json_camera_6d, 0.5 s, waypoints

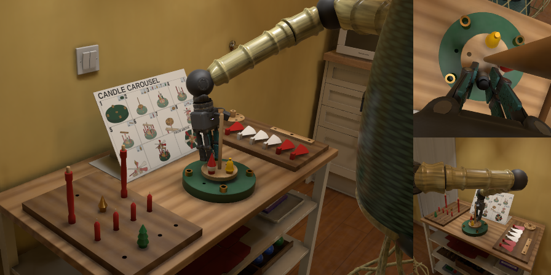R 12 54 1485, 14 96 25, -63 28 -72, 26. Base. Camera 752, 6 -91 -41
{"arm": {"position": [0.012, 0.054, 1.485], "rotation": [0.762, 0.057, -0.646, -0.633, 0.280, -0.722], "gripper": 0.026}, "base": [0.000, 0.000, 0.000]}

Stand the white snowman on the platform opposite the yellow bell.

{"arm": {"position": [0.010, 0.064, 1.490], "rotation": [0.757, 0.028, -0.653, -0.633, 0.279, -0.722], "gripper": 0.000}, "base": [0.000, 0.000, 0.001]}
